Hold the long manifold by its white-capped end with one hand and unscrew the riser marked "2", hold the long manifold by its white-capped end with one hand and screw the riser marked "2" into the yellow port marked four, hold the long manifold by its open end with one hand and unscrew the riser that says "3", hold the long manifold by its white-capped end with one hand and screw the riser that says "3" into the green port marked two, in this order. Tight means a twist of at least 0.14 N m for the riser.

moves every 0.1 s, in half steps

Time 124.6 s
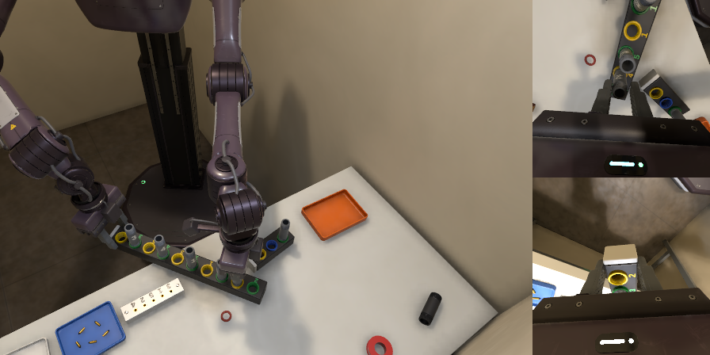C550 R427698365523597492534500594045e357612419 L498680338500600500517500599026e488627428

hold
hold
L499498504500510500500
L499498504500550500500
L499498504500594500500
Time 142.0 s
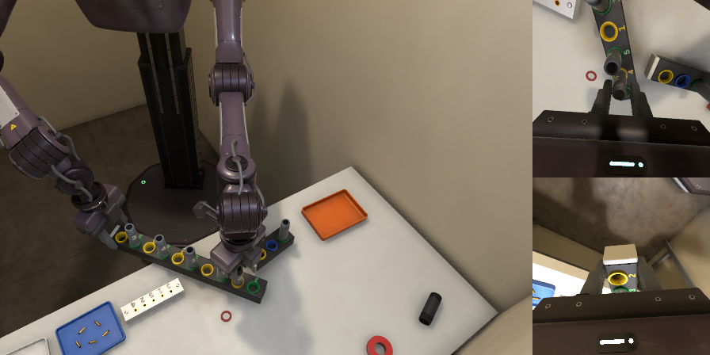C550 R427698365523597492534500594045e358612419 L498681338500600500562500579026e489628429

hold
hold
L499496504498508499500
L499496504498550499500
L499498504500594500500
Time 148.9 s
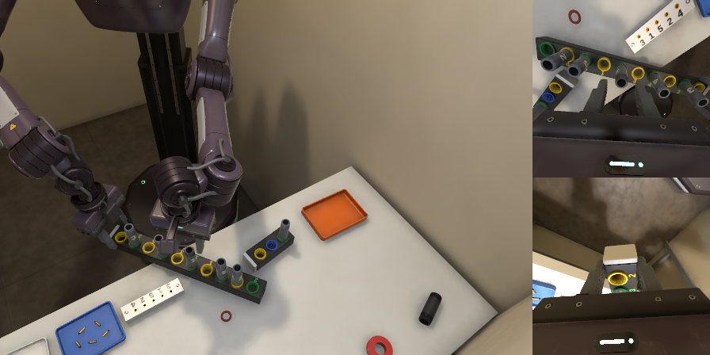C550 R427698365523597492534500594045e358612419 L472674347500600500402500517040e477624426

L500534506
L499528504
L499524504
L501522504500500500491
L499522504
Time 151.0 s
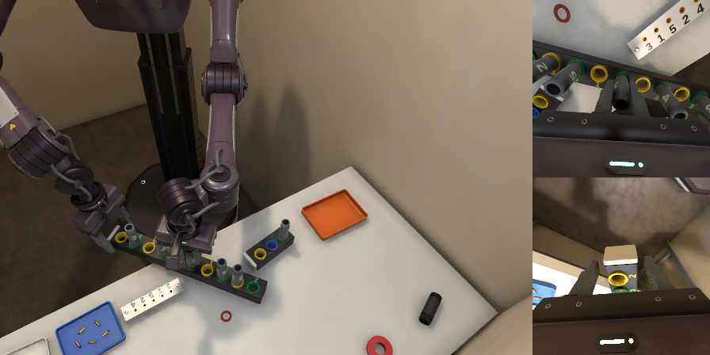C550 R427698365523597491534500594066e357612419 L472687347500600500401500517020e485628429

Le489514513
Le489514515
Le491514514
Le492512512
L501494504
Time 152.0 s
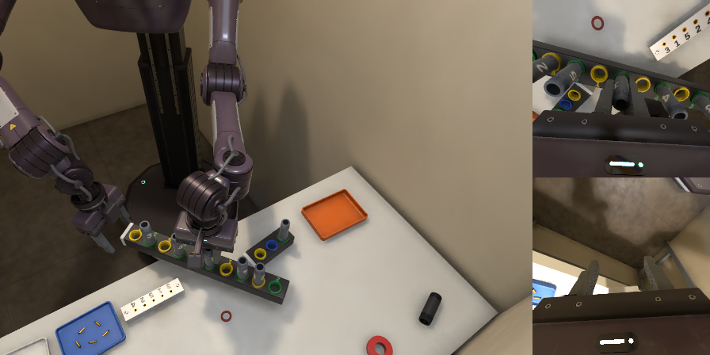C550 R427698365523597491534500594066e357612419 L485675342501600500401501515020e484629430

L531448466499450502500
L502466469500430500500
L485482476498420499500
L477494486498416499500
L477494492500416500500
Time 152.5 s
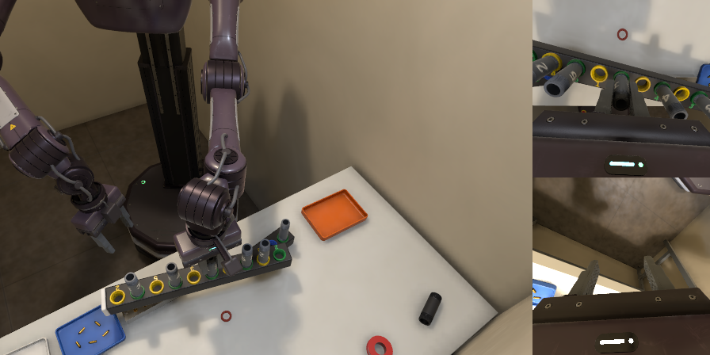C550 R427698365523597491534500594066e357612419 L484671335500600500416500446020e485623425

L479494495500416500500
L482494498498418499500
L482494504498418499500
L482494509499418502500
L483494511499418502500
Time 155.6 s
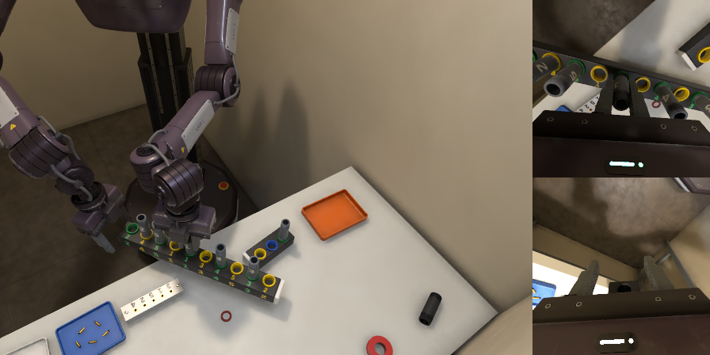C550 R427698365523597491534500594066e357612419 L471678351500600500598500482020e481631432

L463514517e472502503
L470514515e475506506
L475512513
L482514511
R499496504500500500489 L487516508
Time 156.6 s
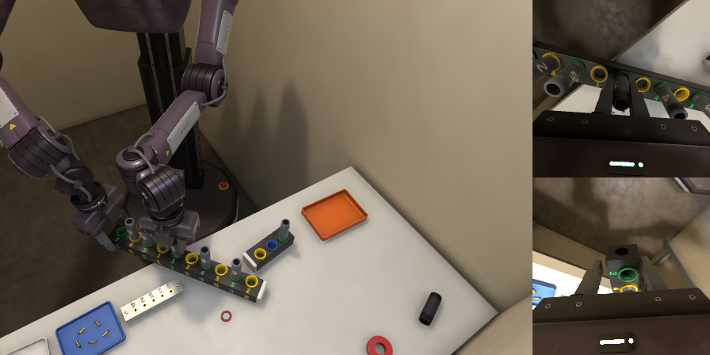C550 R427698365523597491534500594055e357612419 L463687354500600500598500482020e473634435

R501498504500500500460 L501498504500500500514
R499498504500500500460
R499498502500500500490 L501498504
R499498502500500500490
R499498502500500500490
hold
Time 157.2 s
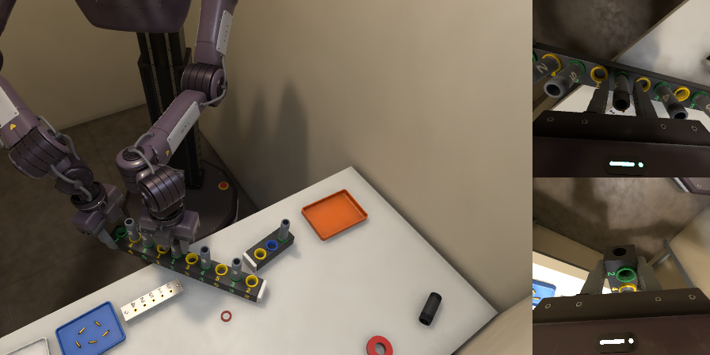C550 R427698365523597492534500594045e357612419 L463687354500600500598500482034e473634435

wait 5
L501498503
hold
hold
L501482503500526500500
L501464503500554500500
L503450503498576499500
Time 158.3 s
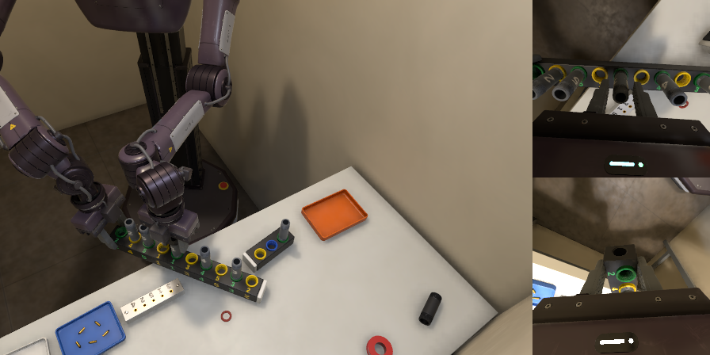C550 R427698365523597492534500594045e357612419 L463683354500600500590500456034e476634436

L503442503500588500496
L508430501500594500500
L518422496499594502500
L542428487499592502500
L567440476500590500500
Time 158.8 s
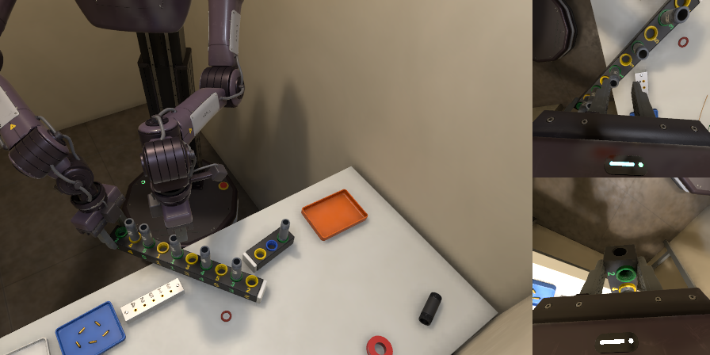C550 R427698365523597492534500594045e357612419 L468666352500600500531500405030e484635436

L584458471500590500500
L590480471500590500500
L588500471500586500500
L579516474500580500500
L562530479498570499500
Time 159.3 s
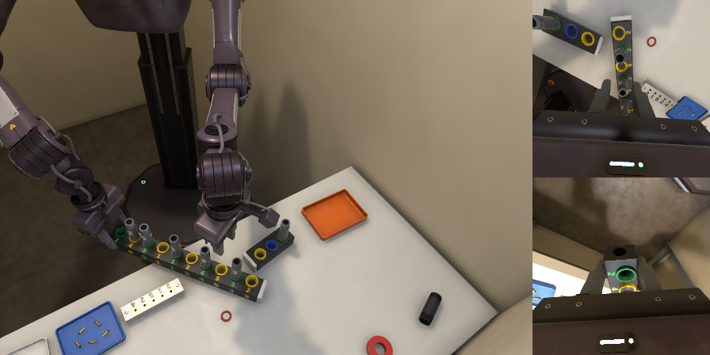C550 R427698365523597492534500594045e357612419 L493663343500600501446500416030e487630431

L543540485498560499500
L523540493498548499500
L511534499498536499500
L503520503498518499500
hold
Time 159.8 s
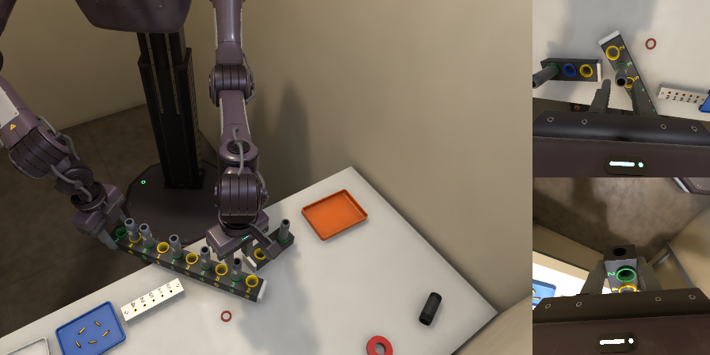C550 R427698365523597492534500594045e357612419 L498672341500600500421500439030e489630431

L499498504500500500500
hold
L499500502500498500500
L499512504500486500500
L498524506500474500500
L498530506500480500500
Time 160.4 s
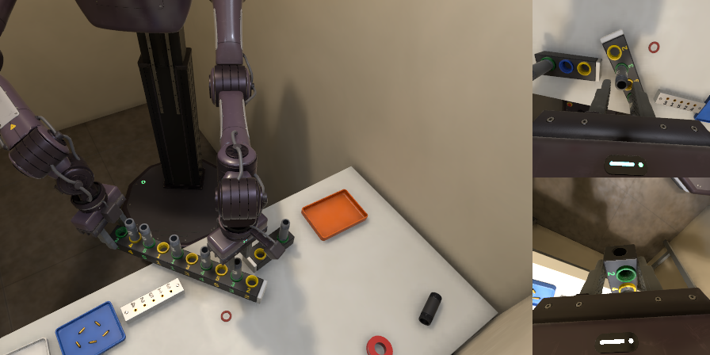C550 R427698365523597492534500594045e357612419 L498676341500600500429500430030e489630431

L497530503500492500500
L499528504
L499526504
L499524502
L499522502
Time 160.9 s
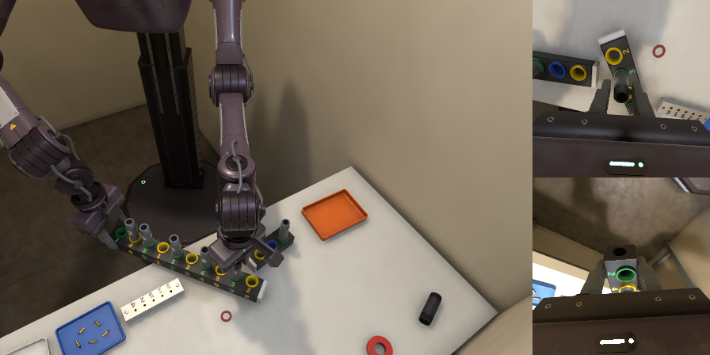C550 R427698365523597492534500594045e357612419 L498684341500600501430500429030e488631432

L499520502
L499518504500500500470
L499508504
L499500504
hold
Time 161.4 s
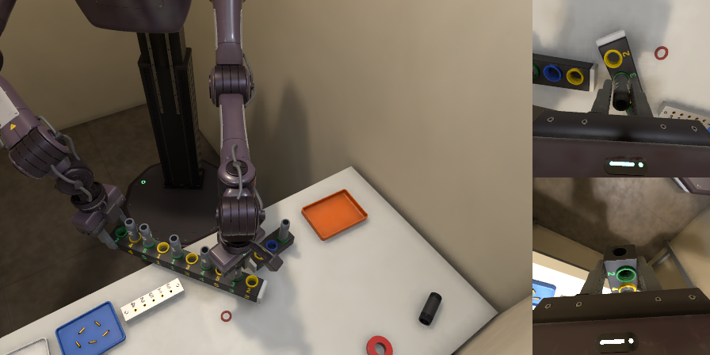C550 R427698365523597492534500594045e357612419 L498687341500600501430500429021e488631432

hold
hold
L499498504500492500500
L499498504500450500500
L499498502501404498500e484484484
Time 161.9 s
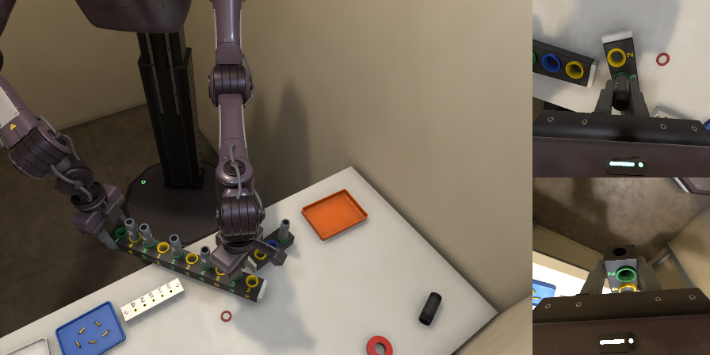C550 R427698365523597492534500594045e357612419 L498687341499600501450500413020e488631432

L499498502501384498500
L499498504501380498500
L499498504501382498500
L499498504501384498500e482466471
L499498504501382498500
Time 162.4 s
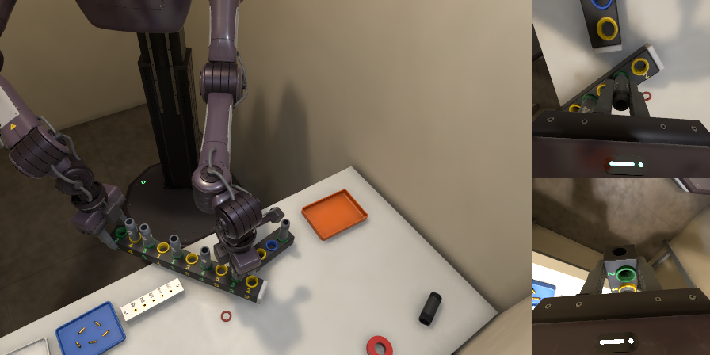C550 R427698365523597492534500594045e357612419 L498687341500600500557500418020e484627428

L499498504501382498500
L499498504500384500500
L499498504500384500500
L499498504503384499500
L499498504502384501500
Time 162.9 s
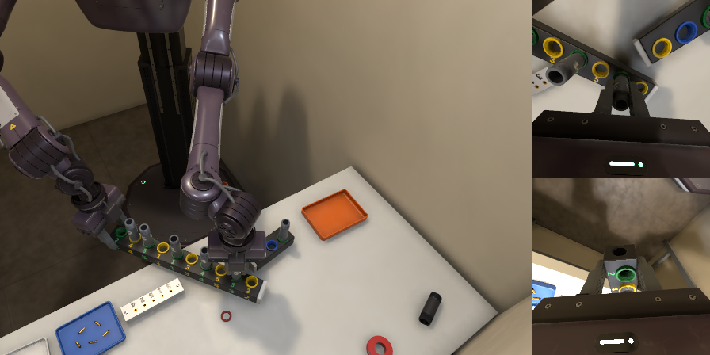C550 R427698365523597492534500594045e357612419 L498687341500600500599500515020e480618421

L501498504500382500500
L501498504500382500500
L501498504502382501500
L501498504502384501500
L501498504500384500500
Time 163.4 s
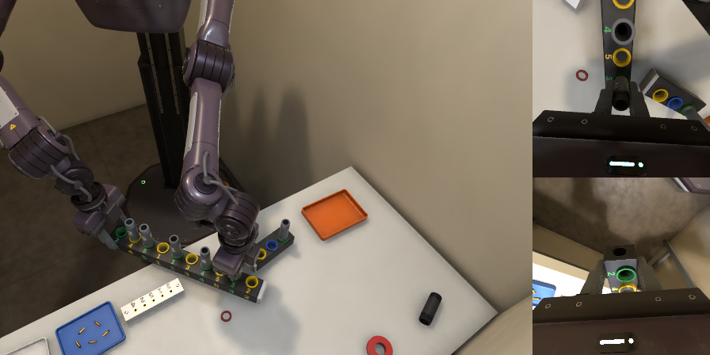C550 R427698365523597492534500594045e357612419 L497687341500600500530500595020e479609417

L501498504500382500500
L500498506500382500500
L500498506500382500500e511484493
L500498506500382500500
L500498506500390500510e508490496
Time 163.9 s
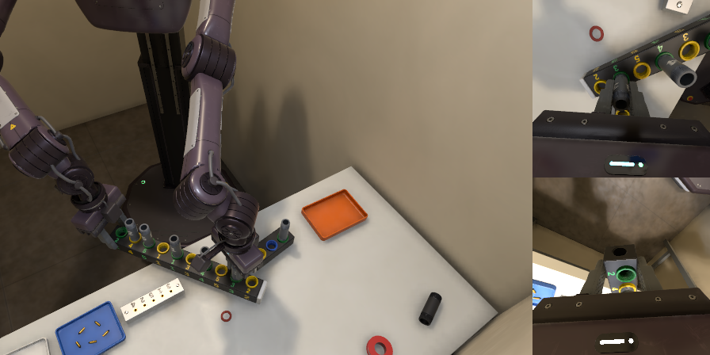C550 R427698365523597492534500594045e357612419 L498687341500600500428500569020e479605415

L500498506502432501500
hold
L500498506500498500500
L500498506500500500500
hold
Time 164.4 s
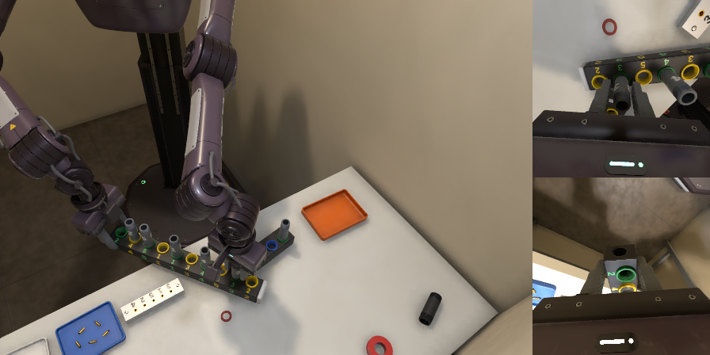C550 R427698365523597492534500594045e357612419 L498687341500600501415500553030e480605415

hold
hold
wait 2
L497496509
L496496511
hold
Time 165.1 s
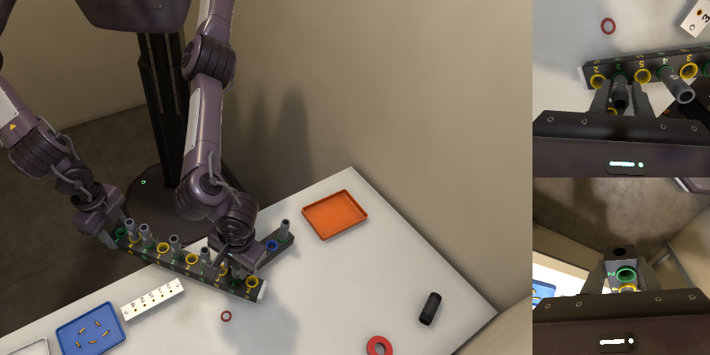C550 R427698365523597492534500594045e357612419 L497687341500600501415500553030e479605415

hold
hold
L500496506500550500500
L500496506500600500500e501512504
L500498506499616502500
L500498506499618502500
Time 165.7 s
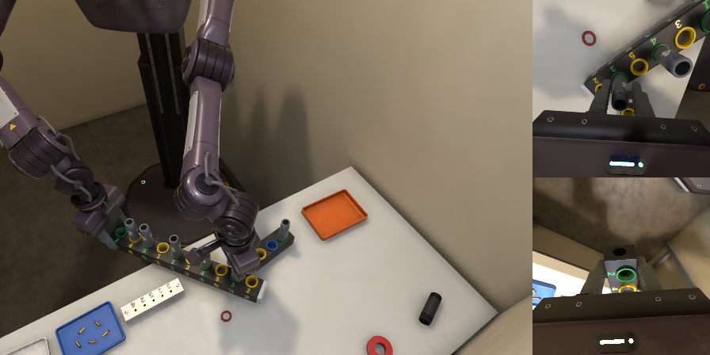C550 R427698365523597492534500594045e357612419 L497687341500600501460499591030e479608416

L503498505498618499500
L500498506498616499500
L498498506500618500500
L500498506500618500500
L503498505500618500500
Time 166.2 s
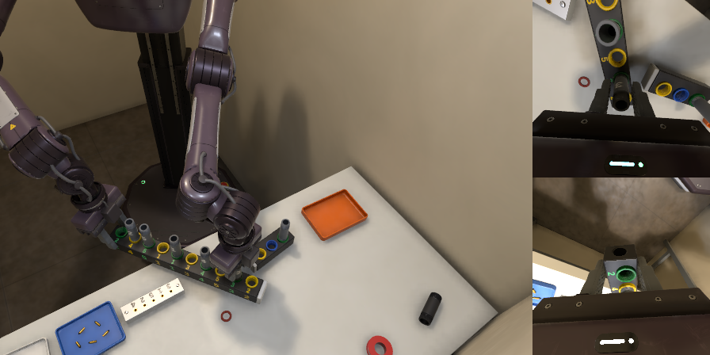C550 R427698365523597492534500594045e357612419 L497687341500600500565500576030e479615420

L501498504500618500500
L498496506500616500500
L500496506500616500500
L501498504499618502500
L501498504499616502500
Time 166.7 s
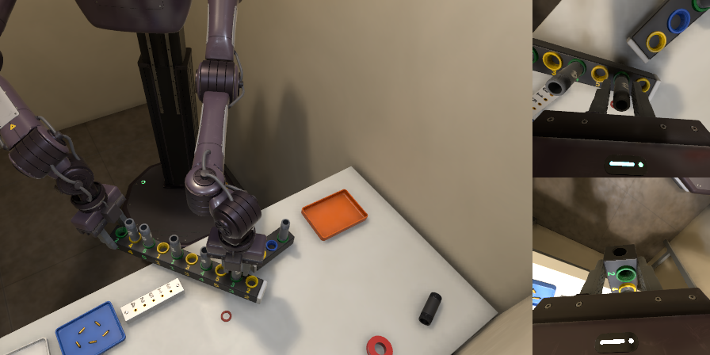C550 R427698365523597492534500594045e357612419 L498687341500600500597500475030e483625426

L501498504500616500500
L499498504500616500500
L499498504499616502500
L499496502497618501500
L499496502497616501500
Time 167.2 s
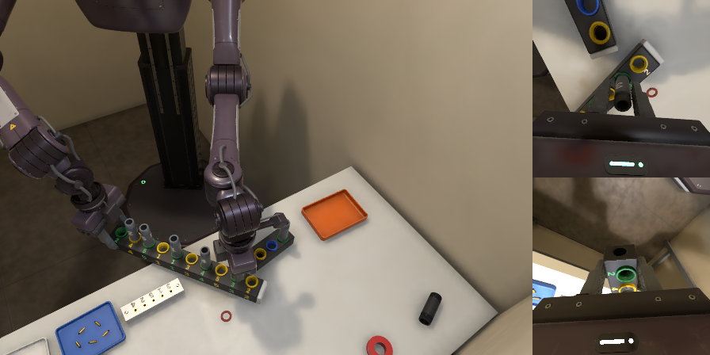C550 R427698365523597492534500594045e357612419 L498687341500600500519500402030e487631432

L499498504500616500500
L499498504500616500500
L499498502499610502470
L499498502499568502500
hold
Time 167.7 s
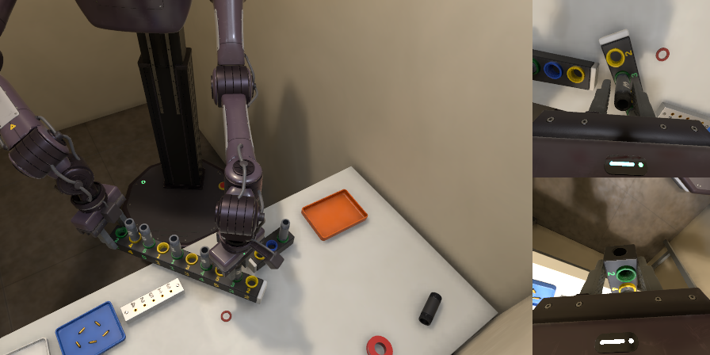C550 R427698365523597492534500594045e357612419 L498687341500600500431500428025e490631432

hold
hold
L499498504500500500500
L499498504500492500500
L499498504500450500500
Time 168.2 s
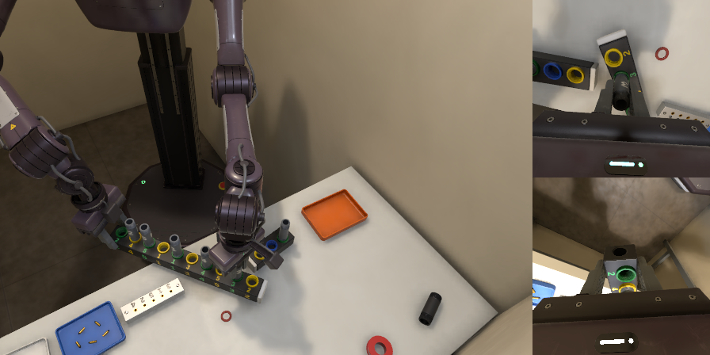C550 R427698365523597492534500594045e357612419 L498687341500600500432500427020e490631432

L499496504500406500500
L499496504500386500500
L499496504500382500500
L499498504500382500500
L499498504501384498500e484476478
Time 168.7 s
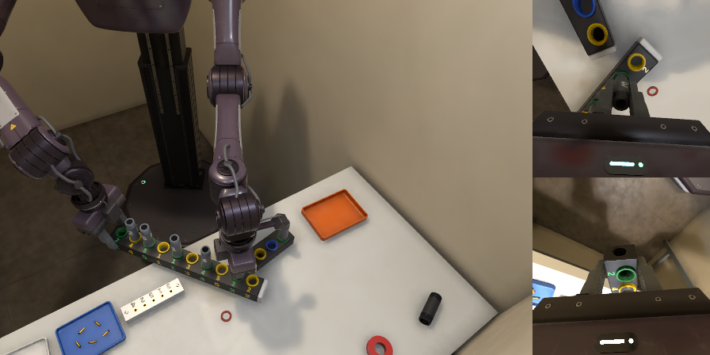C550 R427698365523597492533500594045e357612419 L498687342500600500537500407020e487631432

L499498504500384500500
L499498504500382500500
L499498504500382500500
L499498504500384500500
L499498504502384501500
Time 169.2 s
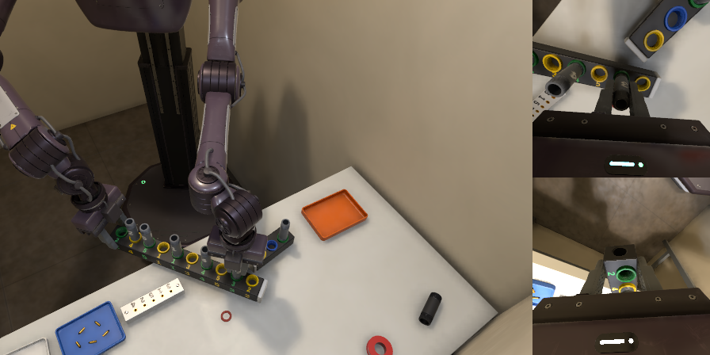C550 R427698365523597492534500594045e357612419 L498687341500600500600500492020e483626427

L499498504500382500500
L499498504500382500500
L499498504502384501500
L499498504500384500500
L498498506500384500500
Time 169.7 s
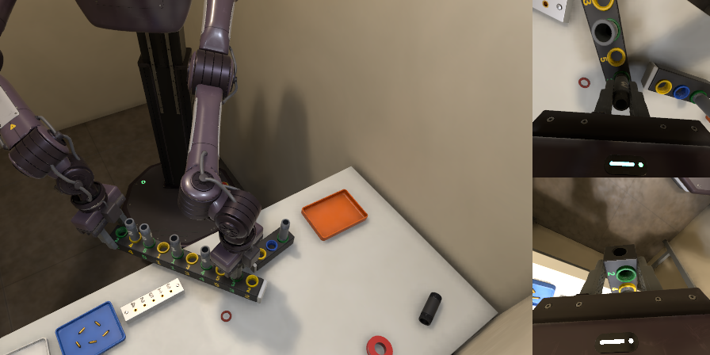C550 R427698365523597492534500594045e357612419 L498687341500600500550500586020e479616420

L498498506500384500500
L499498504500382500500
L499498504500382500500
L498498506500382500500
L498498506500382500500
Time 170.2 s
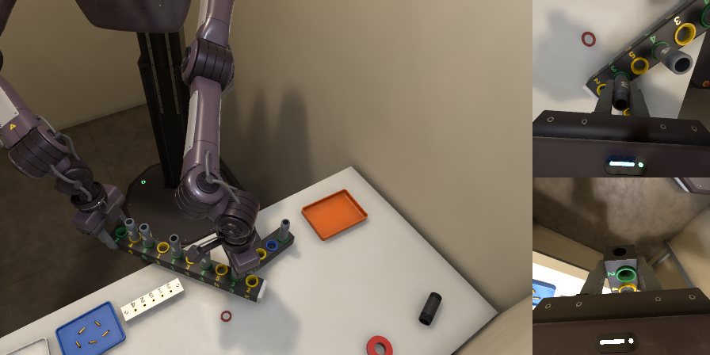C550 R427698365523597492534500594045e357612419 L498686341500600500444500583020e478608416

L498498506500392500510
L498498506500434500500
L498498506500476500500
hold
hold
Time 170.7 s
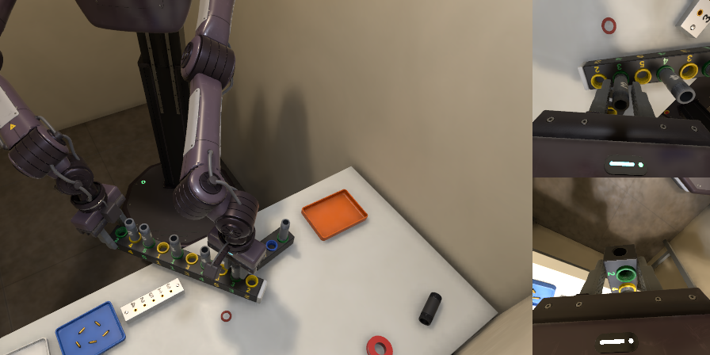C550 R427698365523597492534500594045e357612419 L497687341500600500415500553030e479606415

hold
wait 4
L503496505
hold
hold
hold
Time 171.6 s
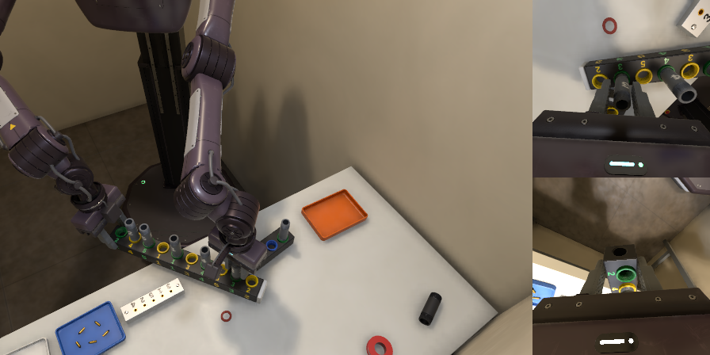C550 R427698365523597492534500594045e357612419 L498687341500600500415500553030e479606415

L500496506500550500500
L500496506500600500500
L500498506499616502500
L498498506499618502500
L500498506500618500500
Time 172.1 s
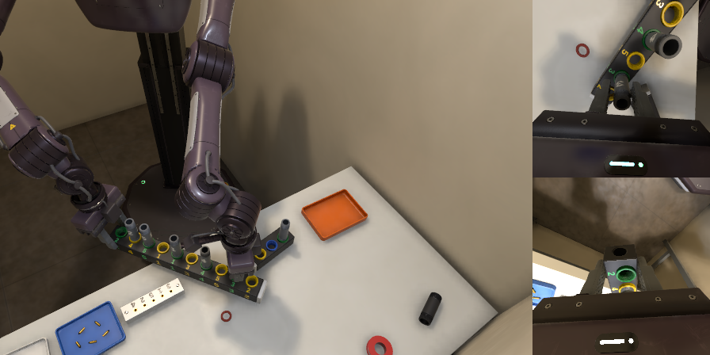C550 R427698365523597492534500594045e357612419 L498687341500600500492500600030e479609417

L499498508500618500500e502524511
L500496506500618500500
L500498506500618500500
L501496504500618500500
L500498506500616500500
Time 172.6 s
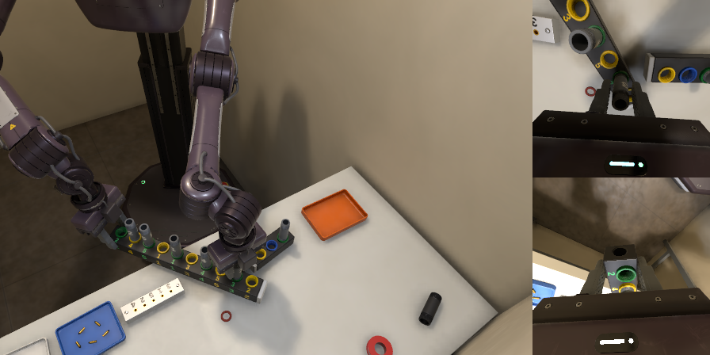C550 R427698365523597492534500594045e357612419 L498686341500600500586500550030e480617421

L501498504499616502500
L501498504499616502500
L499496504498618499500
L498498506498618499500
L501498504500616500500
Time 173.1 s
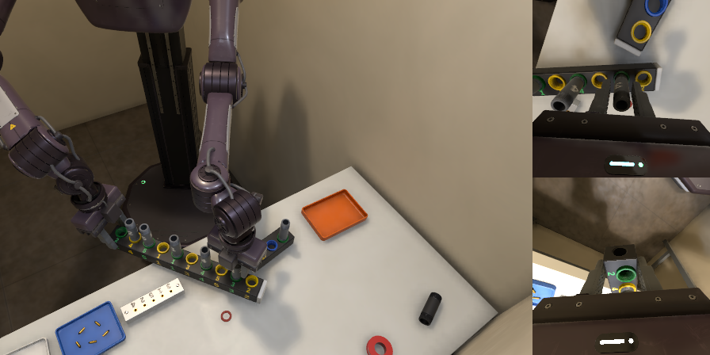C550 R427698365523597492534500594045e357612419 L498686342500600500583500444030e484627428

L501498503500616500500
L499496502499616502500
L499498504499616502500
L499498504499616502500
L499498504500616500500
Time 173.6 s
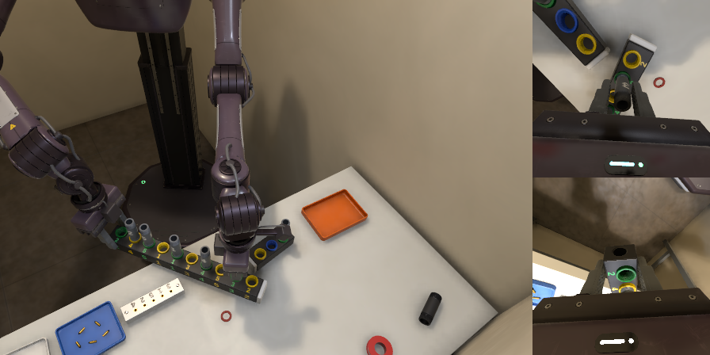C550 R427698365523597492534500594045e357612419 L498686342500600501487501401030e488631432

L499498502498618499500
L499498502499610502470
L499496504499566502500
L499496502499522502500
hold
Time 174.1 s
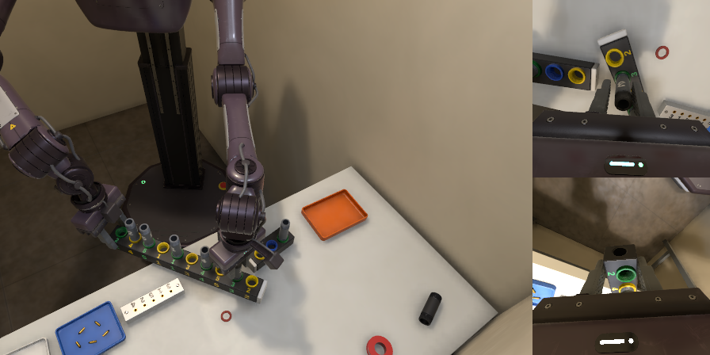C550 R427698365523597492534500594045e357612419 L498686342499600500430500429025e490631432

hold
hold
L499498504499492497500
L499498504501450498500
L499498504500406500500
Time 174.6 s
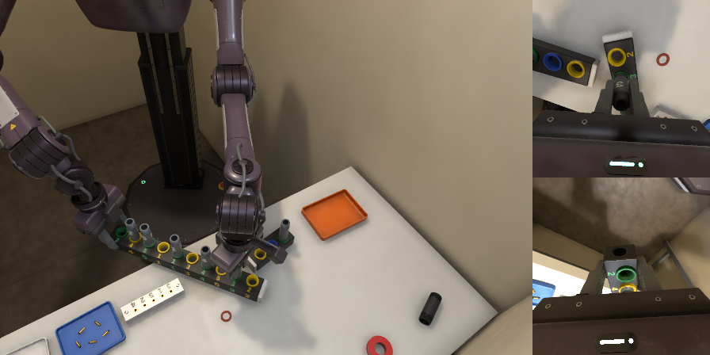C550 R427698365523597492534500594045e357612419 L498686341500600500451500413020e489631432

L499498504500386500500
L499498504500382500500
L499498504500384500500e485484482
L499498504500384500500
L499498504500382500500
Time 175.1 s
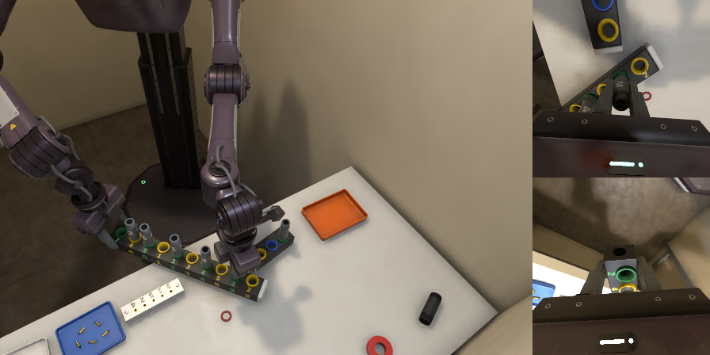C550 R427698365523597492534500594045e357612419 L498686342500600500556500417020e486630431

L499498504500382500500
L499498504500384500500
L499498504500384500500
L499498502500382500500e479452463
L499498502500382500500
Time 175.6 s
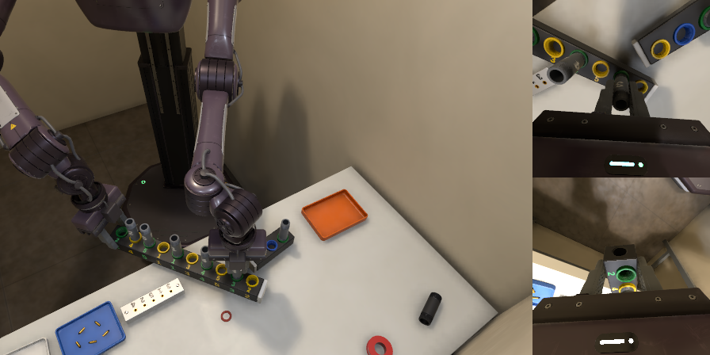C550 R427698365523597492534500594045e357612419 L498686341500600500599500515020e482623425

L499498504500384500500
L501498504500384500500
L501498504500382500500
L501498504500384500500
L501498504500384500500
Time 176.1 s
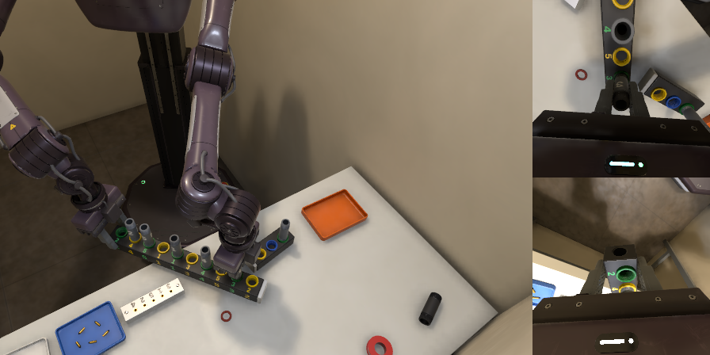C550 R427698365523597492534500594045e357612419 L498686341500600500530500595020e478613419

L501498504500382500500
L500498506500382500500
L500498506500384500500
L500498506500382500500
L500498506500390500510
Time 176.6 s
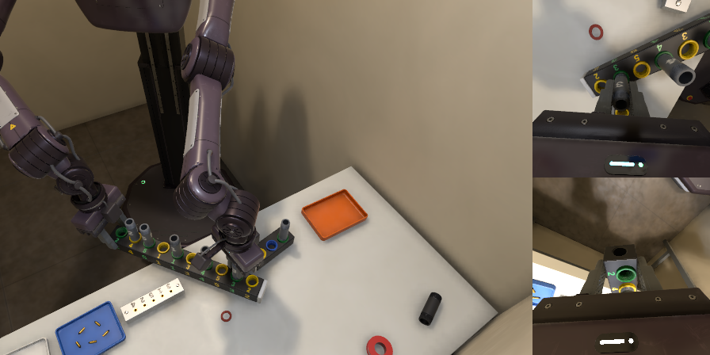C550 R427698365523597492534500594045e357612419 L498686341500600500428500569020e479607416

L500498506500432500500
hold
L500498506500496500500
hold
hold
hold
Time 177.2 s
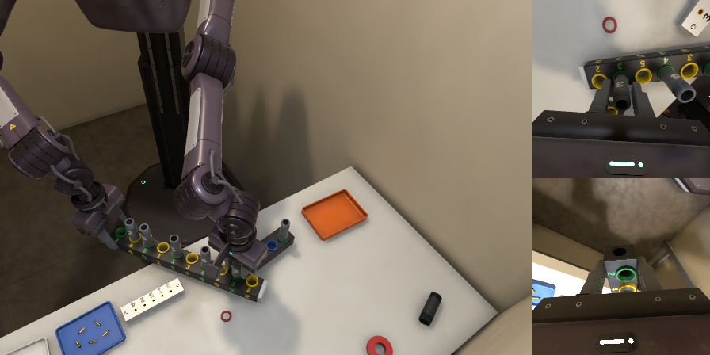C550 R427698365523597492534500594045e357612419 L498686341500600500415500553030e479605415

hold
hold
L498496506
L496496505
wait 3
L499496508500550500500
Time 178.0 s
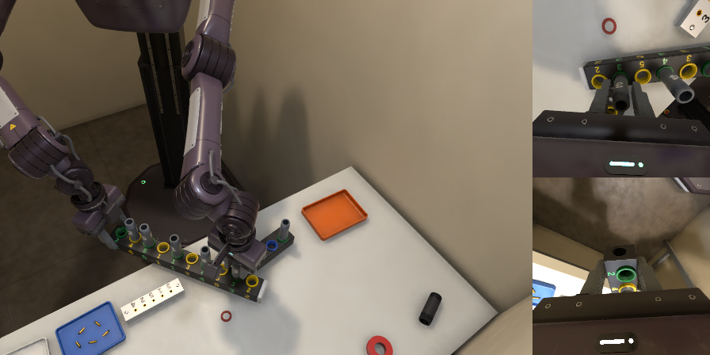C550 R427698365523597492534500594045e357612419 L498686341500600500415500553030e479605415

L499496508500600500500
L500498506498616499500
L500498506500618500500e501522509
L500498506500618500500
L500498506500618500500
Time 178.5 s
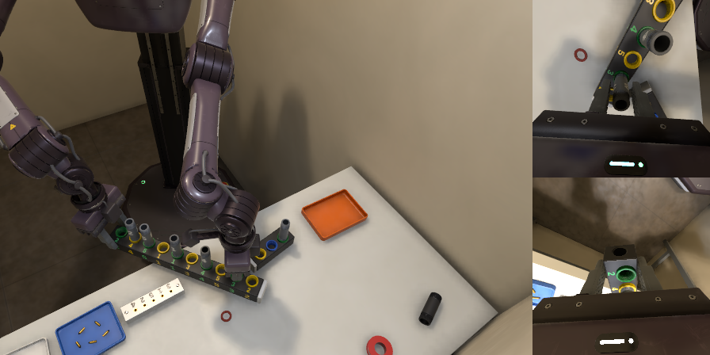C550 R427698365523597492534500594045e357612419 L498686341500600500503500600030e478611418

L500496506500618500500
L500498506500618500500
L500498506500616500500
L500498506500616500500
L501496504500618500500
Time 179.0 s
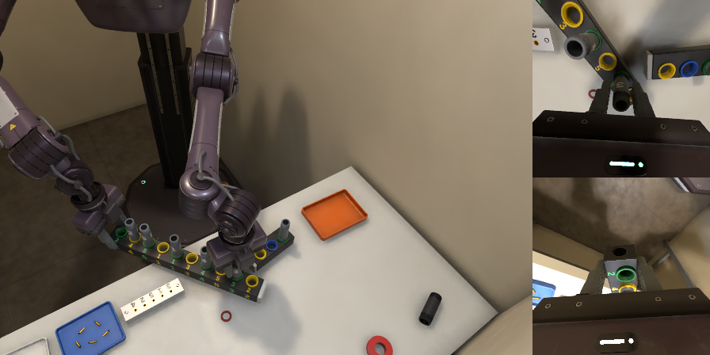C550 R427698365523597492534500594045e357612419 L498686342500600500591500541030e480619422

L501496504500618500500
L501498504500618500500
L501498504500616500500
L499498504499616502500
L499498504499616502500
